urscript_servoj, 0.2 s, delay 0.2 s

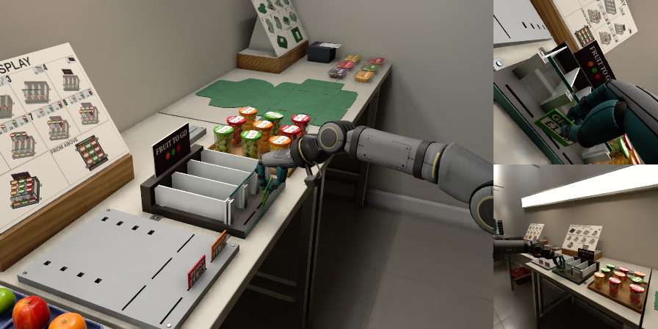R joints 11 16 -9 79 17 34 -33, 604 -151 880, 26 -19 -95, 97 4 26, 1, tips 13 30 104, 18 43 105, 3 45 105. Torso joints 259. Base. Camera 263 727 1401, 36 -82 -45, -91 -41 2
servoj([0.1986, 0.2710, -0.1527, 1.3796, 0.2995, 0.5928, -0.5745])
rq_move(251)
set_thumb([0.013, 0.030, 0.104])
set_index([0.018, 0.043, 0.105])
set_middle([0.003, 0.045, 0.105])
set_torso([0.259])
set_base([0.000, 0.000, 0.0000])

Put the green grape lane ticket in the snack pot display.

servoj([0.2357, 0.3276, -0.1459, 1.3197, 0.3355, 0.6003, -0.6185])
rq_move(255)
set_thumb([0.013, 0.033, 0.104])
set_index([0.018, 0.041, 0.104])
set_middle([0.003, 0.045, 0.104])
set_base([0.000, 0.000, -0.0001])
